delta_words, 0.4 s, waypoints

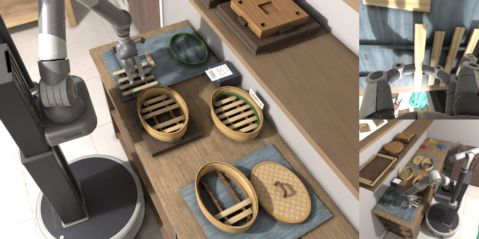R -256 1278 1309, 5 99 -11, 43 -12 -89, 14, tips 0 -21 157, 30 112 168, 0 17 160, -30 116 165. Base. Camera 2134, 0 79 61, 100 0 0

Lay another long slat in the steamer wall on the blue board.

R right 35 up 67 near 57 tipnear 1 tipright 1 close 14t500502499i500504496m500497498r500501500 B500500500
